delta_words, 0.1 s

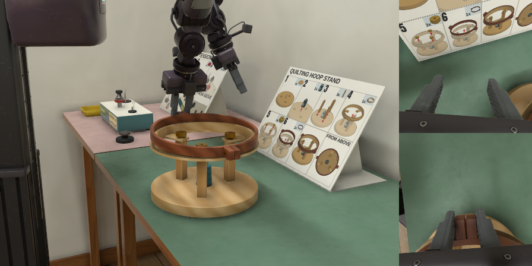R -53 291 1225, -13 95 27, 91 1 41, 27. L 121 238 1332, 43 90 1, 4 -1 -100, 60. Base. Camera 471, 0 27 96, 100 0 0

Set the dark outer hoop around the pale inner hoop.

R left 1 down 5 away 2 tipnear 1 close 14 L right 0 B500500500
